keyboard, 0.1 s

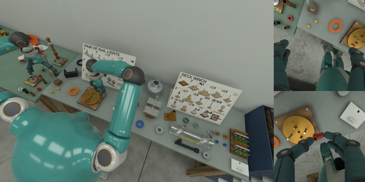R -190 796 516, 1 100 -8, 78 -6 -62, 25, tips 0 -21 146, 12 18 148, -12 24 147. L -521 689 573, 0 100 1, 100 0 5, 126, tips 0 75 145, 12 -74 147, -12 -74 147. Base. Camera 954, 7 83 56, 100 -9 0

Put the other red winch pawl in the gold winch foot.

R> a6 f9 w7 x2
